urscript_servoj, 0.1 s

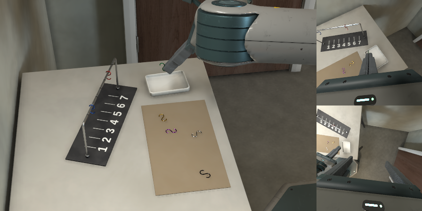R joints 100 63 -73 96 -82 115 -144, 557 -459 355, 0 0 -100, 0 -100 0, 128. L joints 92 -8 -111 106 50 -74 -75, 538 -203 88, 53 -20 -82, -35 -94 0, 1. Torso joints 685. Camera 703 870 927, -9 -74 -67, -99 13 -1
servoj([1.7507, 1.0979, -1.2789, 1.6778, -1.4312, 2.0084, -2.5185]) # right
rq_move(0) # right
servoj([1.6133, -0.1330, -1.9379, 1.8423, 0.8728, -1.2941, -1.3120]) # left
rq_move(253) # left
set_torso([0.685])

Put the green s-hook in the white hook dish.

servoj([1.7508, 1.0972, -1.2787, 1.6780, -1.4310, 2.0085, -2.5175]) # right
servoj([1.5742, -0.1892, -1.9091, 1.6986, 1.0718, -1.2485, -1.4552]) # left
rq_move(255) # left
